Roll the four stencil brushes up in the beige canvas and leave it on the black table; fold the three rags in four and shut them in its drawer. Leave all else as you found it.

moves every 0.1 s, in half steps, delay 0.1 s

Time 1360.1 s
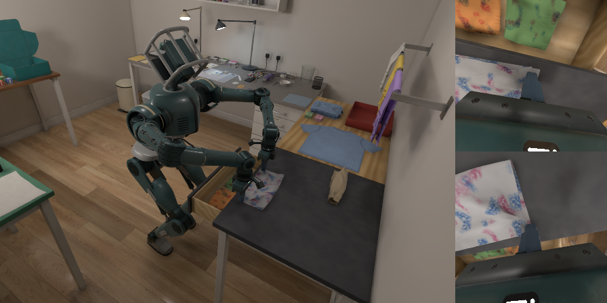C534 R529704461500600500451499413000e463624435 L562703518500600500546500589000e557634592

R503472500501498498506 L500472500501464498506
R507486497502500501506 L497486500500464500506
R510494497 L498494499500464500500
R510496500500500500504 L500494500500464500500
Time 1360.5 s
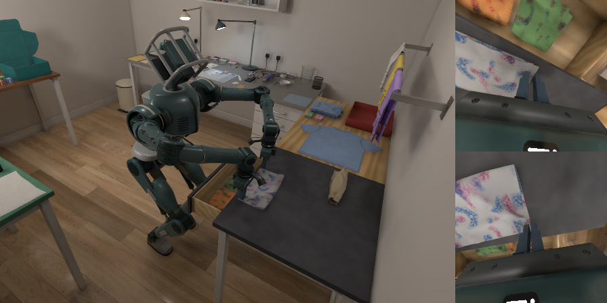C534 R530700461500600500451500413004e463623435 L561699518500600500520500598010e557633592

R508496499 L500494500499464502500e500492497
R508496499500500500503 L500494500499464502500
R508494499 L500494500499464502506
R508494499502500501503 L498494499499464502507
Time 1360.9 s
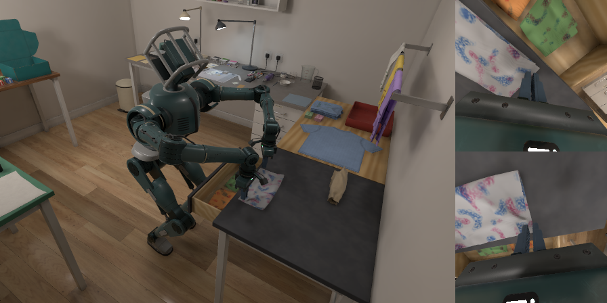C534 R532699461500600500451500413008e464623436 L561697518499600499493501600010e557632592

R507494497 L498494499500464500500
R507496497 L498494499502464501500
R508494499 L498494499500464503500
R508494499500500500504 L500494500499464502505
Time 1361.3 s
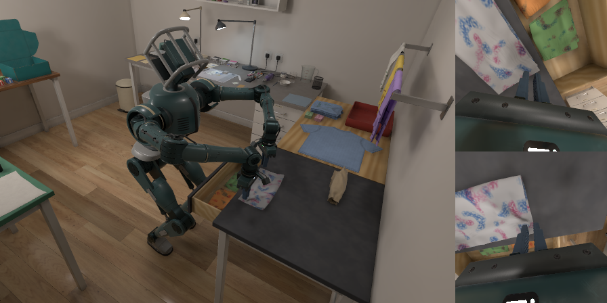C534 R534697460499600501451501413011e465623436 L561696518498600499466500594011e556631592

R508494499 L500494500500462500500e499490502
R508496499 L498494499500464500500
R508496499 L498494499499464502500
R508494499500500503505 L500494500499464502504
